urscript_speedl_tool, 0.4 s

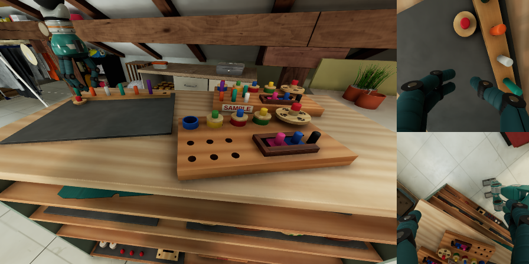R 386 -97 -123, 0 100 0, -85 0 -53, 126, tips 0 -75 146, 12 74 147, -12 74 147. L -388 148 487, 0 100 -1, 32 1 95, 22, tips 0 20 145, 12 -19 147, -12 -19 147. Base. Head 46 36. Camera 238, 0 59 81, 100 0 0

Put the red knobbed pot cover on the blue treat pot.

speedl(in_tool([0.000, 0.000, 0.000, 0.00, 0.00, 0.00]), a=5) # right
rq_move(0) # right
set_thumb([0.000, 0.000, 0.000]) # right
set_index([0.000, 0.000, 0.000]) # right
set_middle([0.000, 0.000, 0.000]) # right
speedl(in_tool([0.186, 0.005, 0.036, -0.02, 0.01, 0.17]), a=5) # left
rq_move(210) # left
set_thumb([0.000, 0.000, 0.000]) # left
set_index([0.000, 0.000, 0.000]) # left
set_middle([0.000, 0.000, 0.000]) # left
set_base([0.000, 0.000, 0.000])
set_head([0.00, 0.00])
